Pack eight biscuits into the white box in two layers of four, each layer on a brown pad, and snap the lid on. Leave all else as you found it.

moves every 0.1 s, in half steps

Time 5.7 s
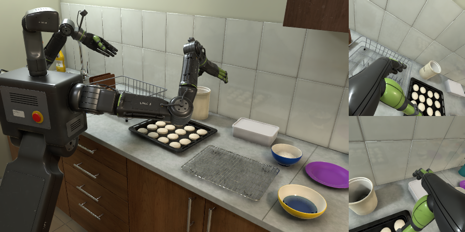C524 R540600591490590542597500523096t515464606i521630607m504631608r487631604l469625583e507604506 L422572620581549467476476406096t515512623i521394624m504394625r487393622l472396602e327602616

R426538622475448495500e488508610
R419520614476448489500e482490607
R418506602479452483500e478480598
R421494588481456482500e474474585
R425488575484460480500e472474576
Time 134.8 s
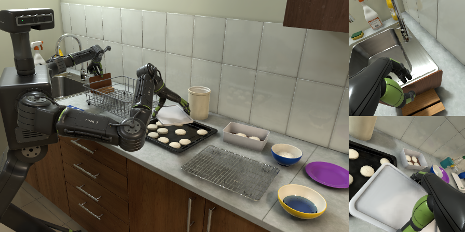C524 R500623540502600500594499534096t516474615i522620615m504620618r488620614l472612597e468610463 L379639736524595520577494436024t515473624i524433625m506433625r490460566l479461560e340601647

hold
hold
hold
hold
L498498498t500496500i500505500m500504500
hold
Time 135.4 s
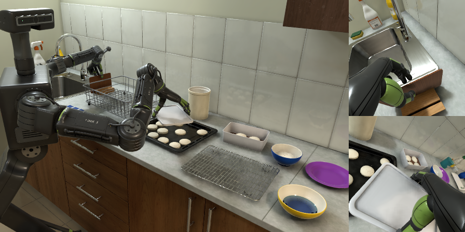C524 R500623540502600500594499534096t517474615i521620615m504620618r488619614l472612597e468610463 L378640736524595520577494436020t515471624i524436625m506435625r490460566l479461560e340602647

Li500505500m500504500
Lt500497500i500505500m500504500
Lt500497500i500505500m500504500
Li500505500m500504500
L499490496t500497500i500505500m500504500
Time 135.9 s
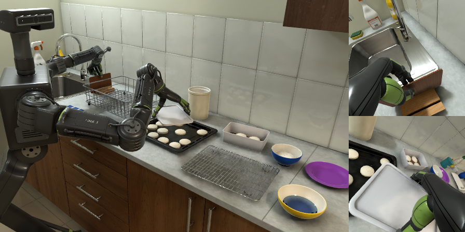C524 R500623540502600500594499534096t517474615i521620615m504620618r488619614l472612597e468610463 L379640736524595520577494436009t515467624i524443626m506442625r490460566l479461560e340602647

Rt496503501i500491504 L498480498t500497500i500505500m500504500
L496466499t500497500i500506499m500504500
L499456496t499497500i500504499m500504500
L509448487t499496500i500502500m500504500
L523444476500502500500t500498500i499501500m500500499
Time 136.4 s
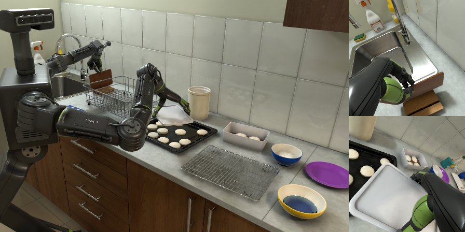C524 R500623540502600500594499534096t516474615i521620615m504620617r488620614l472612597e468610463 L380629735525595520577494436001t515464625i524448626m506447625r490460566l479461560e342599647

L543436462502506500500t501493497i498504498m500502498r500499498l500500498
L555426452504510501500t502488495i498506497m500504497r500500497
L553416450508518502500t502488495i498506497m500505497r500500497l501500497
L551410451512526502500i498506498m499506498r500500497e498482502
L549416451514532503500r500500497l501499498e498482498
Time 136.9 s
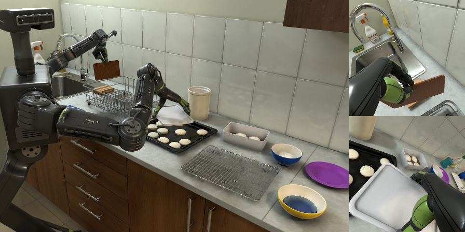C524 R500623540501600500594499534096t516474615i521620615m504620617r488620614l472612597e468609463 L394608723526594523565500424000t515461623i523449625m506447624r490460562l479461556e343596648

L554428446512532502500i499507498r500500497l500500498e498488498
L564450438512532502500i499508497m500504498r500500497l500500498
L573468431514532501500
L578484426514532503500i498506497r500499497l500499498
L581488423512532502500
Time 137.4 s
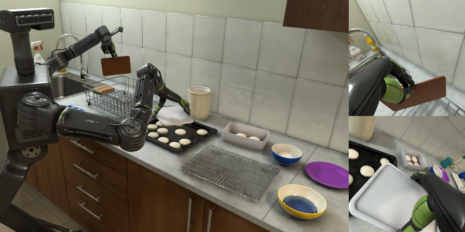C524 R500624540501600500594499534096t516474615i521620615m504620617r488620614l472612597e468609463 L413598706531591526540513409000t515462623i523449625m506448624r490460558l479460553e343595648

L582490421512532502500
L582492421514532503500r499499499l500499498
L581492423514532501500
L581492423512532500500e535500499
L581490423512532502500t501489497r500499499e539494500
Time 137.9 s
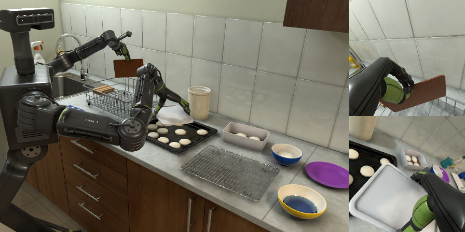C524 R500623540502600500594499534096t516474615i521620615m504620617r488620614l472612597e468609463 L436596685537589528511525404000t515462623i523449625m506448624r490458557l478459551e351596648

L581490423514532503500e542498496
L581490423514532503500
L579490422514532503500
L579490422514532501500
L581492423514532501500
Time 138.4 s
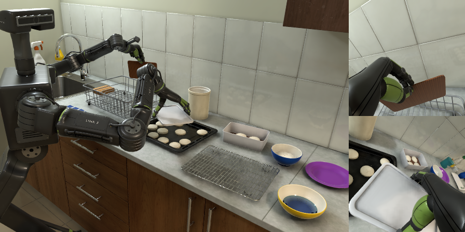C524 R500623540502600500594499534096t516474615i521620615m504620617r488620614l472612597e468609463 L458594665543586527482538409000t515462624i523449625m506448624r490458556l478459551e364597646

L581490423512532502500
L581490423512532502500e557494483
L579490424514532501500
L572492429514528501500
L544494456508518502500
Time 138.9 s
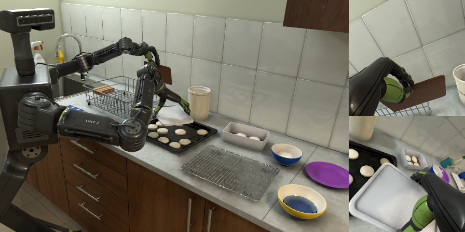C524 R500624540502600500594499534096t516474615i521620615m504620617r488620614l472612597e468610463 L480593646548584525457547423000t515462624i523449625m506448624r490458556l478459551e379596641

L514494482
L498496498
L496498499500500498500
L496498499
hold
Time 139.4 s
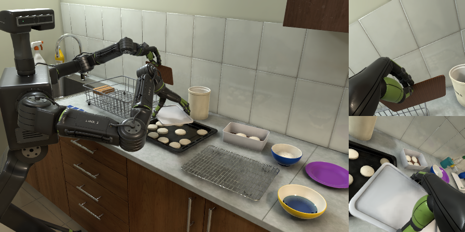C524 R500623540502600500594499534096t516474615i521620615m504620617r488620614l472612597e468610463 L480592645548584525456547423000t515462624i523449625m506448624r490458556l478459551e380596640

hold
B502497500
B506490500
B510483500
B514477499
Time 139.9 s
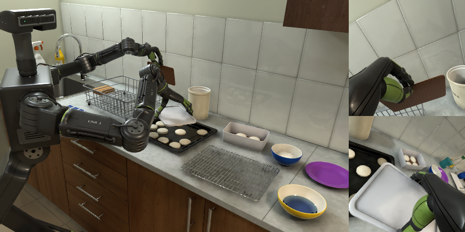C524 R504623537502600500594498534096t516474615i521620615m504620617r488620614l472612597e472610460 L485592643548584524457547423000t515462624i523449625m506448624r490458556l478459551e384596638

B518470499
B522464499
B526459499
B528455499
B531450499
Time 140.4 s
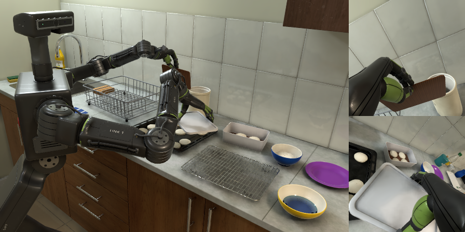C524 R525624522501600500594499534096t516474615i521620615m504620617r488620614l472612597e491610446 L506592627548584524456547424000t515462624i523449625m506448624r490458556l478459551e404596624

B533446498
B534443498
B535442498
B537440499
B537440499
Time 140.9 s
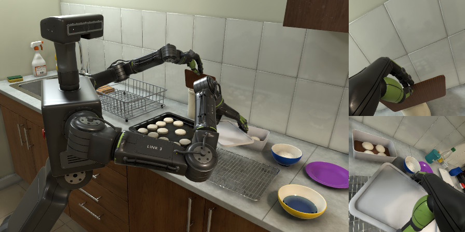C524 R556623499502600500594499533096t516474615i521620615m504620617r488620614l472612597e520610424 L537592604549584524456547424000t515462624i523449625m506448624r490458556l478459551e434596603

B537440499
B536441498
Ri501491504 B535442498
B533445498
L496496499 B532449499
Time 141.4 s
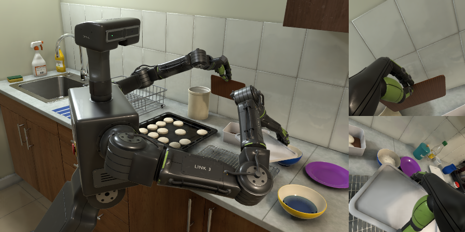C524 R586624476501600500595499533096t516474615i522620615m504620617r488620614l472612597e550610401 L568592581549584524455547424000t515462624i523449625m506448624r490458556l478459551e465596581

B529453499
B526457499
B523463499
B520469499
B516474499
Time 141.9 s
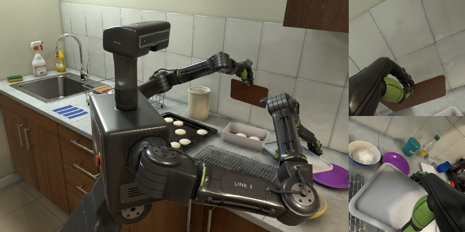C524 R606624461501600500595499532096t516474615i522620615m504620617r488620614l472612597e571610386 L589592566549584524455547424000t515462624i523449625m506448624r490458556l478459551e486596565

B511481499
B507488500
B503494500
hold
hold
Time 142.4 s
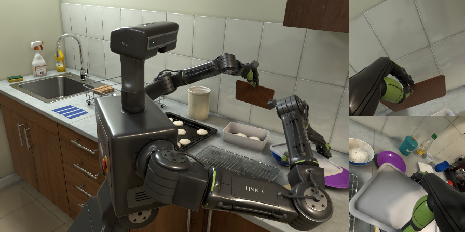C524 R609623458502600500595499532096t516474615i522620615m504620617r488620614l472612597e576609381 L592592563549584524455547424000t515462624i523449625m506448624r490458556l478459551e492596561

hold
hold
hold
hold
hold
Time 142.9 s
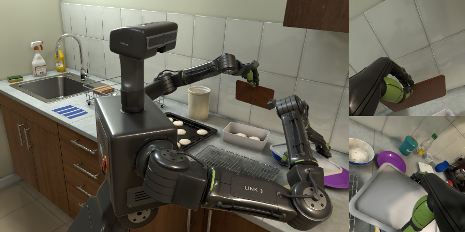C524 R610624458501600500595499532096t516474615i522620615m504620617r488620614l472612597e576610381 L592592563549584524455547424000t515462624i523449625m506448624r490458556l478459551e492596561

hold
hold
L498514500
L497536504
L494564507
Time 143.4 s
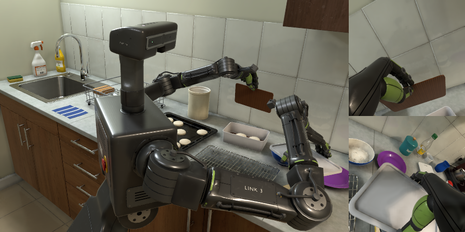C524 R609624458501600500595499532096t516474615i522620615m504620617r488620614l472612597e576610381 L592598564549584524455547424000t515462624i523449625m506448624r490458556l478459551e491598561

L492584511
L491596513
L493594513500498500500e481532504
L494572507e485520503
L495544503e492518500
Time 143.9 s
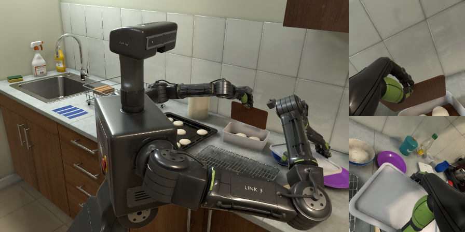C524 R609624458501600500595499532096t516474615i522620615m504620617r488620614l472612597e576610381 L591621568549584524456548424000t515462624i523449625m506448624r490458556l478459551e485607563

L498520500
hold
hold
hold
L499498496500496502500
L504498493497490504500
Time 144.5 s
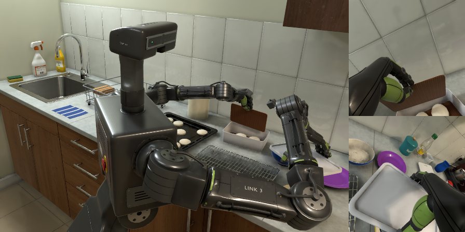C524 R609623458502600500595499532096t516474615i522620615m504620617r488620614l472612597e576610381 L591623568547585525457547423000t515462624i523449625m506448624r490458556l478459551e485609563

L508500489494482507500
L511502486494476509500
L511512488496478507500
L509524494499482506500
L504538501499490504500
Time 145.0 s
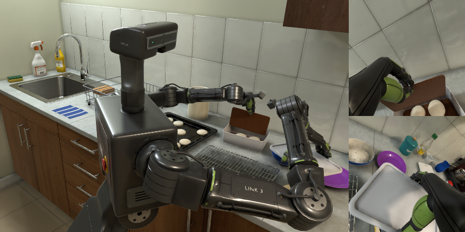C524 R610624458501600500595499532096t516474615i522620615m504620617r488620614l472612597e576610381 L594627566537588529469541414000t515462624i523449625m506448624r490458556l478459551e496610557

L501546504
L499538504
L500526502
Rt497503501i499491504r501495502 L500514500500500500500
L498510500
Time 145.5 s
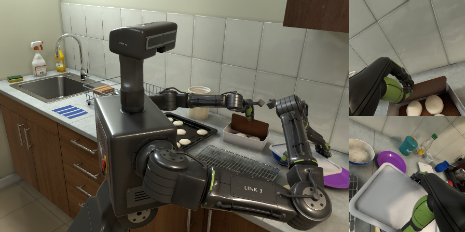C524 R609623458502600500595499532096t516474615i521620615m504620617r488620614l472612597e576610381 L594635567537588529469541414000t514462624i523450625m506447625r490458556l478459551e496614556

hold
L500506500
hold
hold
L498504500500500500500
L496504497500500498500i499505498r500499499
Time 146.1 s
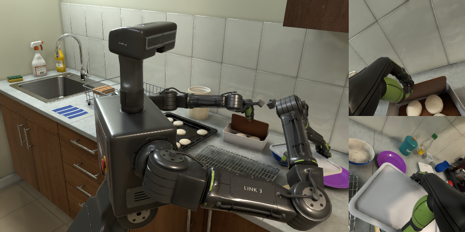C524 R609624458502600500595499532096t516474615i521620615m504620617r488620614l472612597e576610381 L594635567537588529469541414000t514462624i523450625m506447625r490458556l478459551e496614556

L493504493503500495500e495500503
L490502490506500491500
L490500488506500491500
L490498488506500491500
L491496492506500493500
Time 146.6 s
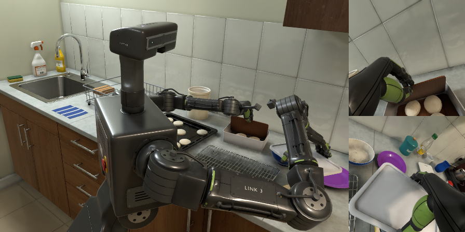C524 R610624458501600500595499532096t516474615i521620615m504620617r488620614l472612597e576610381 L593636564544584533473548416000t515462624i523449625m506447625r490457556l478459551e493615557

L493496494
L495496497500500498500
hold
L498496498
hold
hold
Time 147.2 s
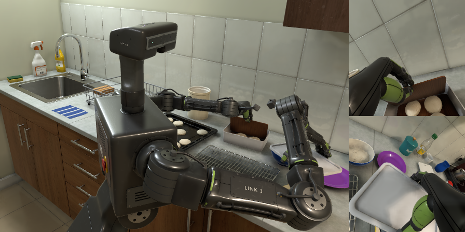C524 R609623458502600500595499532096t516474615i521620615m504620617r488620614l472612597e576610381 L592635564545583534473548417000t515462624i523449625m506447625r490457556l478459551e492616558

L498496498503504496500
L498496500504508493500t503489496
hold
L496498499500502498500
hold
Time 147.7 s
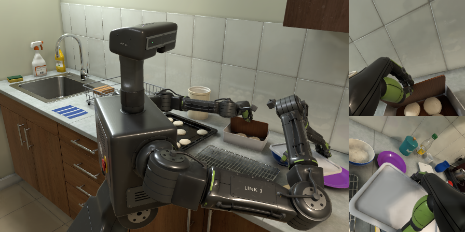C524 R609623458502600500595499532096t516474615i521620615m504620617r488620614l472612597e576610381 L592635564549581533472551418000t515461624i523449625m506447625r490457556l478459551e490616559

hold
Lt501492497i499504498m500504498
Ri501491504r499495502 Lt500497499i500501499m500501499
Lt500501500i500499500m500499500
Lt500503500i500497500m500497500
Lt500505500i500495500m500495500
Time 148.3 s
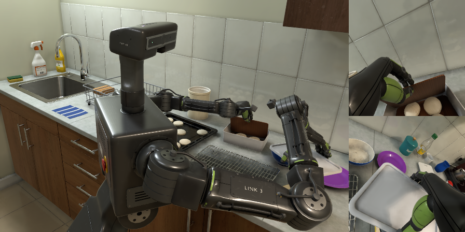C524 R609624458502600500595499532096t516474615i522620615m504620617r488620614l472612597e576610381 L592635564549581533472551418002t515463624i524447625m506445625r490457556l478459551e490616559

Lt500515500i500484500m500485500r500502504l500500503
Lt500511501l500501503
Lm500491501r500502507l501502506
Ll500501504
Lr500500504l500500503
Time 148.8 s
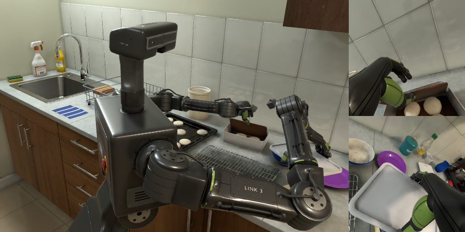C524 R609624458502600500595499532096t516474615i522620615m504620617r488620614l472612597e576610381 L592635564549581533472551418030t515476625i524431625m506431625r490460563l478460556e490616559

L498498498r500500502l500500502
L499502496r500500502
L497508493498500502500r500500502
L494514491495500503500l501500501
L492520490493500505500
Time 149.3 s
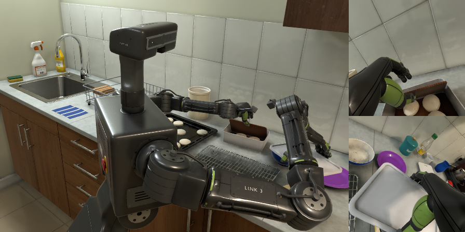C524 R609624458501600500595499532096t516474615i522620615m504620617r488620614l472612597e576610381 L592637563548582532471549418030t515476625i524431625m506431626r490460566l478460559e490617558

Ri500491504r501495502 L490522488493500505500
L491520486493500503500
L490514482493500503500
L488510479493500505500
L488506479493500503500
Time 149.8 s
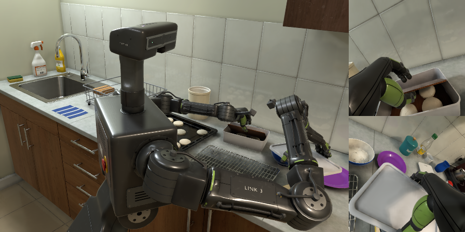C524 R609624458501600500595499532096t516474615i522620615m504620617r488620614l472612597e576610381 L589643559545586526470542414030t515476625i524431625m506431626r490459566l479460559e490619558

L488498479495500503500
L490478482495500503500e506486501
L493456486e507476504
L495444493
L498448498
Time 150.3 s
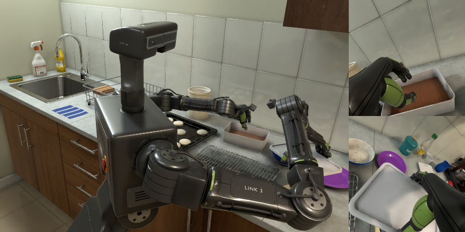C524 R609624458502600500595499532096t516474615i522620615m504620617r488620614l472612597e576610381 L587636555543587523469539413030t515476625i524431625m506431626r490459566l479460559e490615559

L498466498
hold
hold
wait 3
L498500500
hold
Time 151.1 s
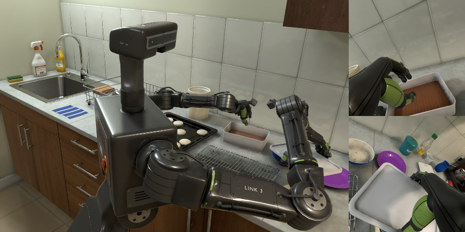C524 R609624458501600500595499532096t516474615i522620615m504620617r488620614l472612597e576610381 L587632555543587523469538413030t515476625i524431625m506431626r490459566l479460559e491614559

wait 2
Lt500501500i500498501m500501499
Lt500508501i499489502m499509494
Lt500521502i496476502m499522477
Lt500530500i495470499m499522462
Lt500527497i494476496m502513463
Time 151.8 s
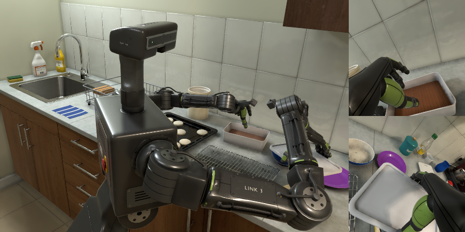C524 R609624458502600500595499532096t516474615i522620615m504620617r488620614l472612597e576610381 L587632555543587523469538413051t515496627i520407627m505453601r490459566l479460559e491614559

Li495487496m501502476
Lt500508498m500502490
Lm500501494
hold
hold
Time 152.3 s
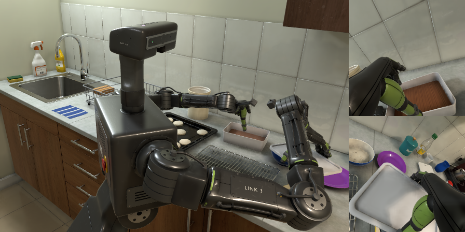C524 R609624458502600500595499532096t516474615i522620615m504620617r488620614l472612597e576610381 L587632555543587523469538413070t515512623i515397625m506456575r490459566l479460559e491614559

L490498498502506502500t500489502i500512501
L480502496504514503500
L466506497507524506500t500487500i500511499
L456508497509532506500t500490495i500509489
L452508496509536508500t500491491i500504493
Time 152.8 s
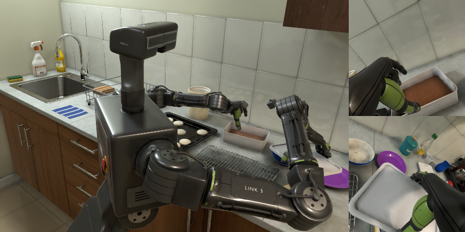C524 R609624458501600500595499532096t516474615i522620615m504620617r488620614l472612597e576610381 L581634555544588520454541422047t515497624i515413623m506456575r490459566l479460559e481613563

L450510494511536508500t500495493i500503492
L452510494511536508500t500497494
L452510494509536508500t500497499i500503499m500500499
L452508496509536508500t499499498i500500499
L452508496511536508500t500499498
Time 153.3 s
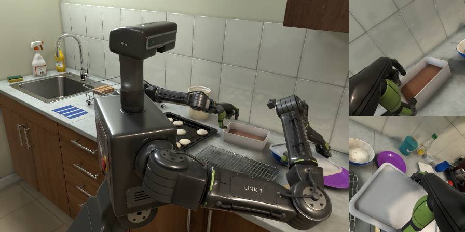C524 R609624458501600500595499532096t516474615i522620615m504620617r488620614l472612597e576610381 L568637554542589515427543446038t515490616i515417616m506456574r490459566l479460559e460609568

L452508496511538508500
L452508496509538506500m500500501
L452508494509536506500
L452508494511536508500
L452510494511536508500
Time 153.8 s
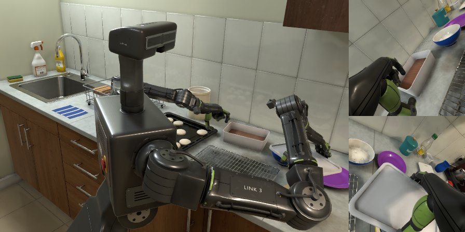C524 R609623458502600500595499532096t516474615i522620615m504620617r488620614l472612597e576610381 L555641553539591510411540479038t515489614i516416615m506456575r490459566l479460559e441601567

L454508495509536508500
L454508495509536508500
L454508497511536506500
L454508497513536507500
L454508497513534509500
